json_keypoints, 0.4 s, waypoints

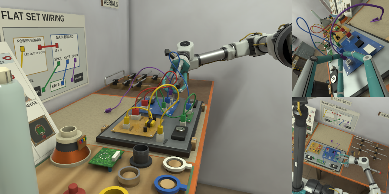R 502 -153 821, -3 91 -41, 28 -39 -88, 8, tips 0 -6 199, 15 7 202, -6 4 200. Base. Camera 315 671 1042, 32 -90 -29, -94 -34 1
{"arm": {"points": [505.9, -262.9, 870.5, 498.2, -148.2, 833.5, 506.0, -158.8, 809.2], "thumb": [0.0, -6.5, 199.4], "index": [15.3, 7.2, 202.5], "middle": [-5.7, 4.4, 200.1]}, "base": [0.0, 0.0, 0.000]}

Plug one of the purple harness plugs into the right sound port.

{"arm": {"points": [505.7, -263.1, 869.6, 498.8, -149.9, 829.2, 504.4, -157.6, 811.6], "thumb": [0.0, -3.9, 198.5], "index": [3.7, 1.8, 198.7], "middle": [4.4, 3.8, 196.9]}, "base": [-0.1, -0.1, 0.000]}
